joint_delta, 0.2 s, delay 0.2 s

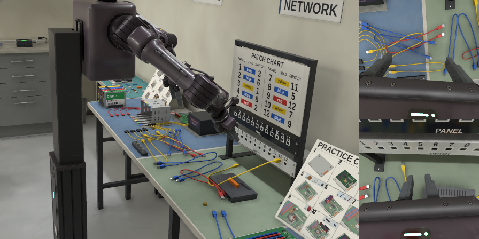R joints 45 48 -76 100 -29 -47 98, 552 -157 181, 59 6 -80, 11 -99 0, 23. L joints 98 53 -118 119 -59 -18 141, 445 198 258, 25 -5 -97, -18 -98 0, 110. Torso joints 924. Base. Camera -388 -1567 805, 41 85 -31, 91 -42 4

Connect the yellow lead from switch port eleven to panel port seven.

R499370392331739570340500 B500500500
